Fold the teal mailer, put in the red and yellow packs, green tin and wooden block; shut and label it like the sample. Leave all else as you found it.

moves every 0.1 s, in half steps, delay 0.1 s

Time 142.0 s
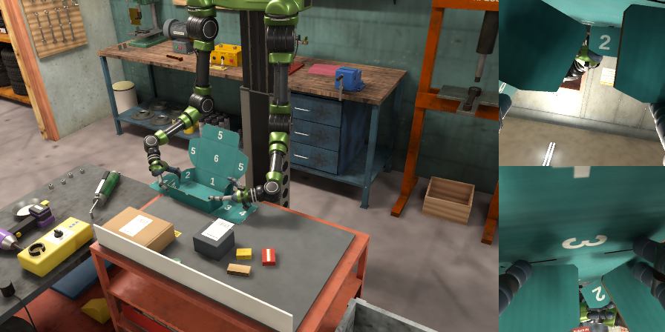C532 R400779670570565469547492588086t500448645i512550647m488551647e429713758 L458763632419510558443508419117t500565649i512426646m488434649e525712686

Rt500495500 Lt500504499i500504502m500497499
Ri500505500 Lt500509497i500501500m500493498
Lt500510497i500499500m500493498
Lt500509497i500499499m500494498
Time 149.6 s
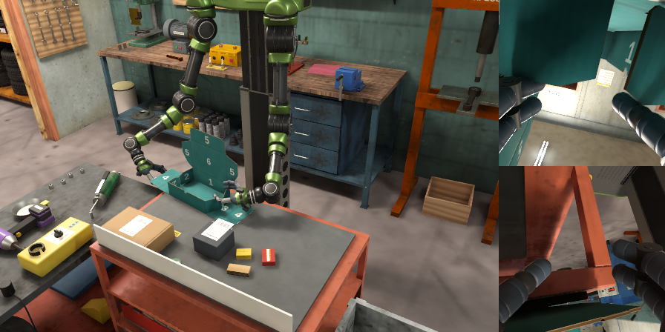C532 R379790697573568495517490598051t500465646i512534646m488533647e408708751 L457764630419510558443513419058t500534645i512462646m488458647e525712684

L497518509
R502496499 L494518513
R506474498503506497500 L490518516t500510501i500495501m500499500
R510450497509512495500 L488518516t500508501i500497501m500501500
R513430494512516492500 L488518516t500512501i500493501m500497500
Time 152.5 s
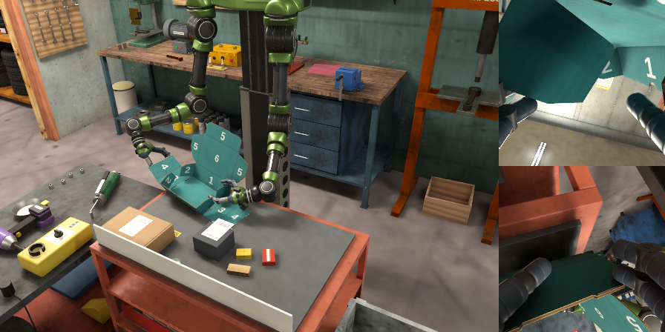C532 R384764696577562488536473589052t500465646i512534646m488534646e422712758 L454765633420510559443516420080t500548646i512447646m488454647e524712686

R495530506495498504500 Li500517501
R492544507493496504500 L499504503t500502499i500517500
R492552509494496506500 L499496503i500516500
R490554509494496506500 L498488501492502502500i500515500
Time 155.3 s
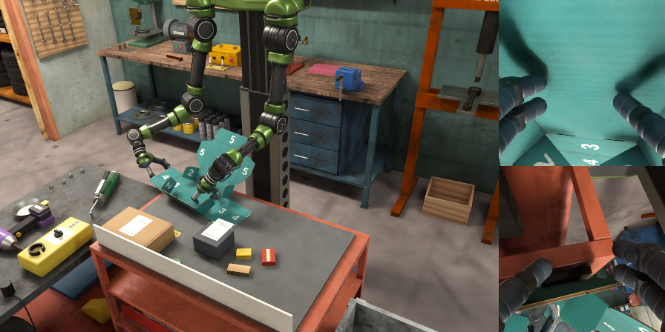C532 R380781699574566486533483593051t500466646i512534646m488534646e418711757 L435779640475587543422508438056t500536645i512463646m488463647e518712691

R501500497
Lt500505501
Lt500505502
Lt500506502i500500501
R502496499 Lt500507502
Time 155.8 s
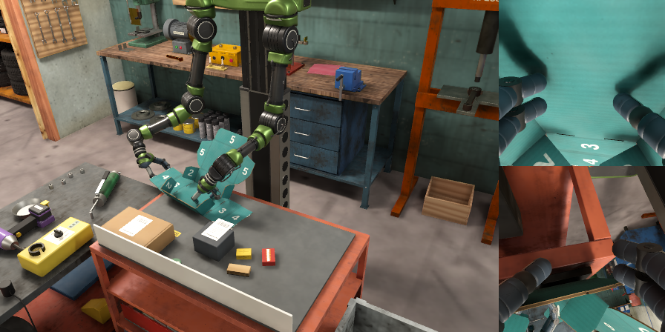C532 R380782699574566486533483593051t500465646i512534646m488534646e418711757 L435779640474586543422508438056t500535645i512463646m488463647e518713691

R506472494503504497500
R515440487508508493500 Lt500508502
R523412480512512490500
R528398476513514489500 Lt500509502
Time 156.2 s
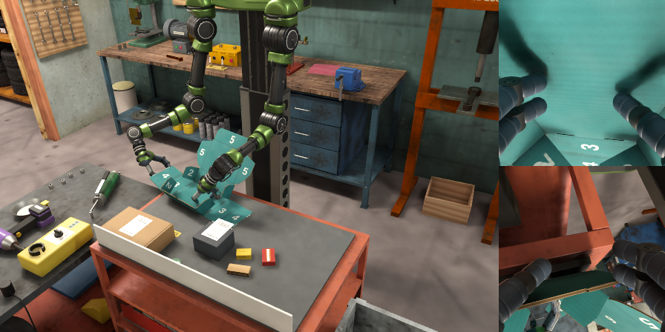C532 R382777698575565486535480591051t500465646i512534646m488534646e419712758 L435779640474586543422508438056t500535645i512463646m488463647e518713691

R535398466504500499500 Lt500510502
R544406454491480511500 L504522507
R551416444479462521500 Lt500510501
R556422440473452527500t500501500 Lt500511501
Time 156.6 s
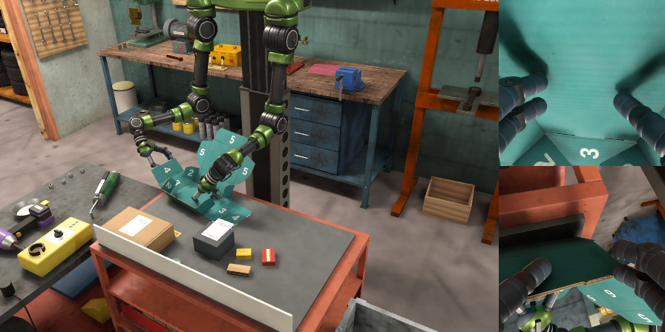C532 R387761692574566488534479592052t500465646i512534646m488534646e425713759 L435779640474586543422507438056t500536646i512463647m488463647e518713691

R560436437477452528500
R561454434484454530500
R563468434491458530500 Lt500512501
R562476432493460530500
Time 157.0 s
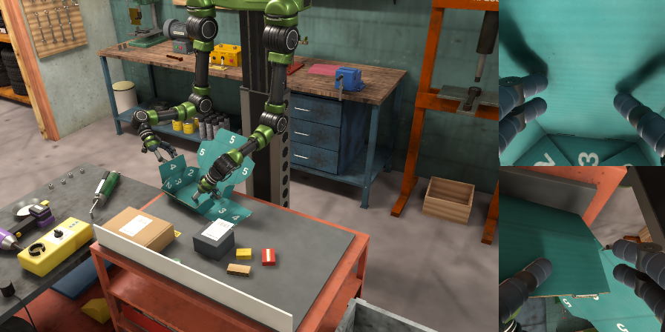C532 R396751683564577498511494599051t500466646i512534646m488534646e427713758 L435779640474586543422507438056t500536646i512464647m488463647e518713691

R560488437490464528500 Lt500513501i500498501
R555500441488466527500t500499500
R550510446487470525500
R546514452486472523500 Lt500514501
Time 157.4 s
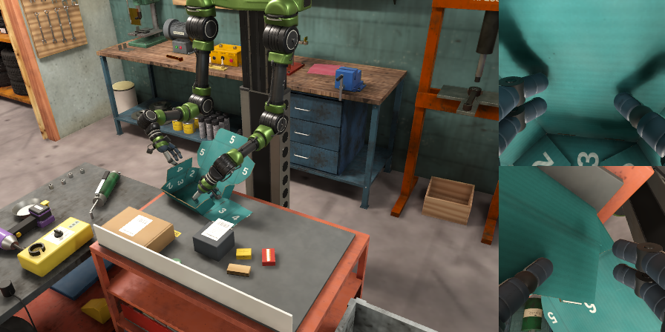C532 R405750673551586506491499600050t500466645i512534646m488534646e428713755 L436779640474586543422507438056t500536646i512464647m488463647e518713691

R517508480490480516500t500498500 Li500497501
R480496515495488510500
R446490547501494504500 Lt500515500
R428488563505498503500t500498500
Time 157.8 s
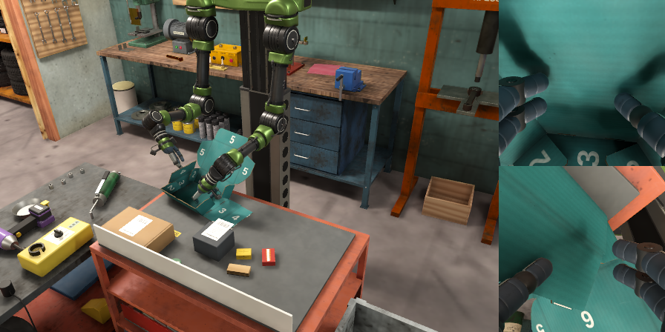C532 R407750671542591506480502598051t500466645i512534646m488534646e429713754 L436779640474586543422508438056t500537646i512464647m488463647e518713691

R423496567507498502500 Li500496500
R423508567506496505500
R424518564506494506500 L499512503501500497500t500515501i500495501
R425520562505492509500t500501500i500498500m500498500 L496500499500500500500t500517501i500493501m500498500
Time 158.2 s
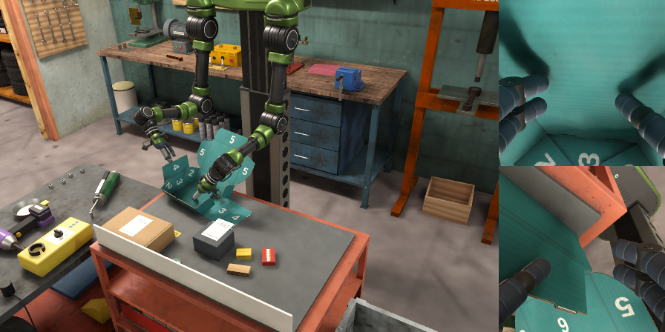C532 R395750682540591509479500598052t500465645i512534646m488534646e428713755 L436779640474586543422508438057t500537645i512464646m488463647e518713691

R446492530504484511500t500503500i500497500 L495482497497502499500t500521500i500489501m500496500
R476454485500472515500t500509498i500493499m500493499 L497462497497504499500t500517499m500497500
R511432442497462518500t500515497i500489498m500489498 L501442496498506501500t500511498i500493499m500493500
R540430416495460518500t500499500i500501500m500500501 L509428495502504506500t500500499i500493499m500490500
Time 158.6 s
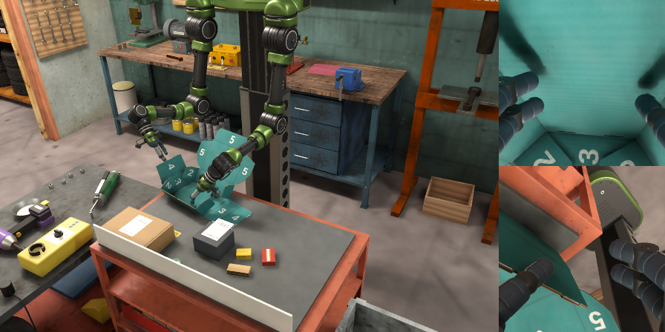C532 R387748685533593514469497595043t500470644i512530646m488530646e425712754 L435776639475587542421507439082t500556645i512455647m488460647e518713692

R567450401495462516500m500504501 L515426493505504509500t500495500i500495499
R587468390496466514500m500506501 L518426490506502513500t500496501i500495500m500492500
R596488385495468512500t500496501 L519432488509500514500t500500501i500495500m500493500
R598500385495468512500t500500501i500501500m500501500 L520440485513498515500t500500501i500498500m500497500
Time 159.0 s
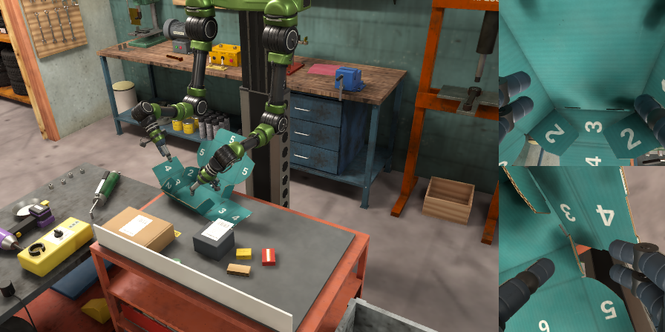C532 R396740670521596518450495587047t500467645i512531646m488531647e422710745 L436764638471585544420504440088t500554645i512449646m488450647e520713692

R589520396495472510500 L522452483528492523500t500506500i500493500m500492500
R577538412497476509500m500499500 L526466481544484532500t500502500i500497500m500497500
R558566437497484505500 L529478480555480541500t500509500i500490500m500490500
R541588458t500501500i500499500m500498500 L533488479558478544500t500502500i500497500m500497500
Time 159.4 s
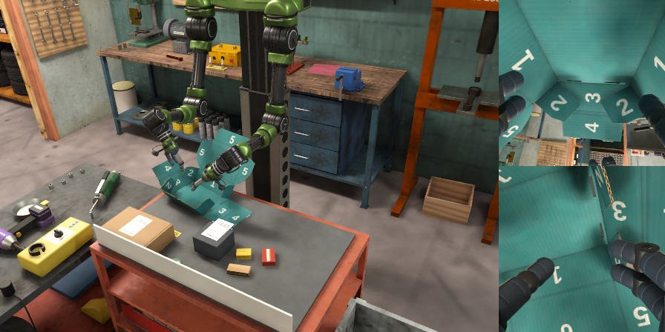C532 R410744653513597519438493578047t500468646i512532646m488532647e424707735 L440757636458572555423504437097t500558645i512444647m488444647e520713691

R524610478 L533494479555480548500t500510500i500490500m500490500
R515622489m500499500 L533498479553482546500t500503500i500497500m500497500
R507626496 L529502480549484547500t500511500i500489500m500489500
R504620499 L527502481548484546500t500506500i500496500m500496500
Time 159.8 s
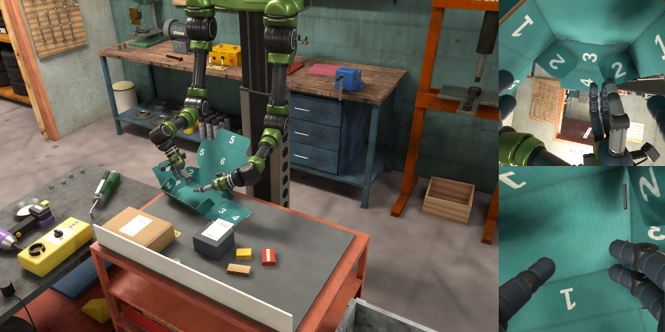C532 R414761648512597519436493576045t500468646i512531646m488530647e425707733 L444755632437540567429505430113t500566646i512436647m488436647e522712687

R502602499 L522506484537488538500t500510499i500490499m500490499
R503580501 L517508488525492526500t500503500i500497500m500497500
R501558504 L511514494512496513500t500509496i500490496m500490496
R502544506 L506518498506498505500t500515491i500484491m500484491
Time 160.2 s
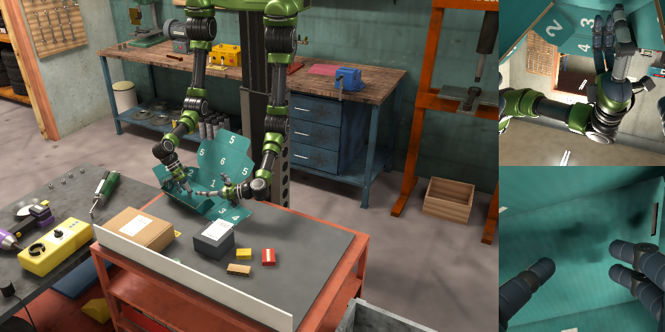C532 R414777648512597519436493577045t500468646i512531646m488530647e425706731 L447755629428512568432506427126t500575645i512427646m488427646e522711681

R502528506 L503516501t500524485i500476485m500476485
R498526507501500502500 L501510502t500523485i500476485m500476485
R499524509t500497501 Lt500515489
Lt500507494m500492494
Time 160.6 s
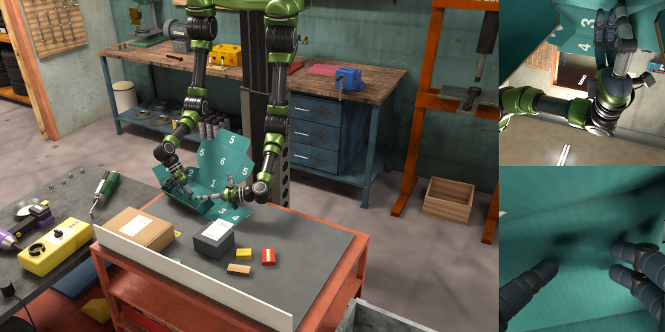C532 R415779647513598517436495577042t500471644i512531646m488530647e425706731 L448757630427510568433506426126t500599631i512402632m488402632e521710678

Rt500496502i500499501
Rt500495502
Ri500498501 L498504501
Rt500494503 L498514501
Rt500494503 L497526499
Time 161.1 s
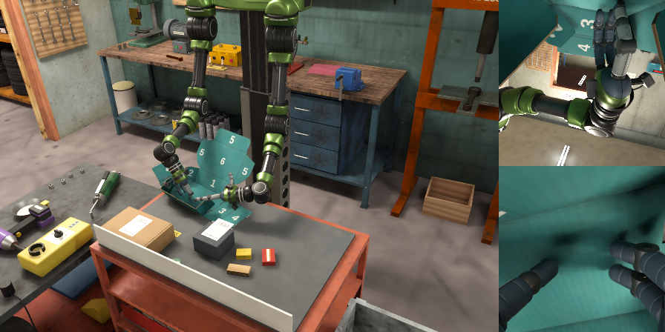C532 R415779647512598517436495577042t500471644i512531646m488530647e425706731 L448758629427511568432506427126t500603627i512398629m488398629e521710678

Rt500493503 L497534497
Ri500498501 L497536497
Rt500492503 L497530499
L499524498t500499501i500501500m500501501
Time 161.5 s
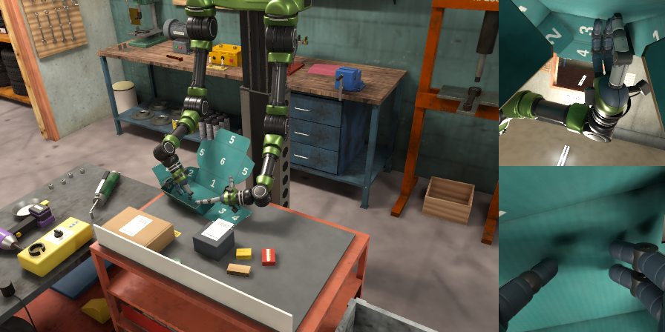C532 R415779648512598516436495577042t500471645i512530646m488530647e425706731 L448762629427510568432506426126t500603627i512398629m488398629e520709674

Rt500492503 L500520500t500494505i500505504m500504504
Rt500491502 L500518500t500495504i500505504m500504503
Rt500491502 L500516500m500503502
L500514500504500499500
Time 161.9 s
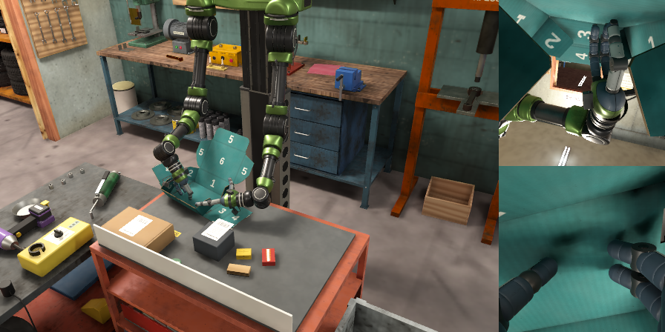C532 R415779648512598516436496577042t500470646i512530647m488530647e425706731 L448764628427511568433505426126t500601628i512397628m488401631e519708672

Rt500491502
L501512502
Rt500490502i500501500 L501512502506500498500
L503512501
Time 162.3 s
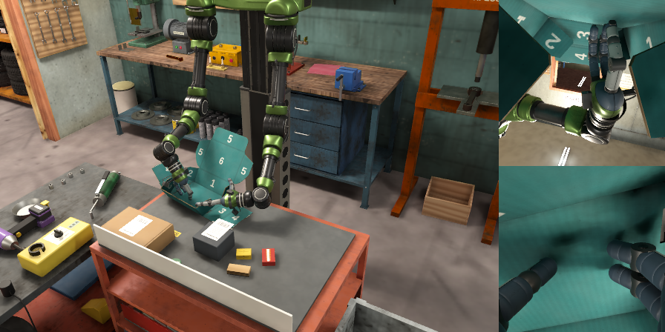C532 R415779648512598516436496577043t500470646i512529647m488530647e425706731 L448764628427511567433505426126t500601629i512397628m488402632e519708671

hold
L502510499
R500524506t500489502
L500510500
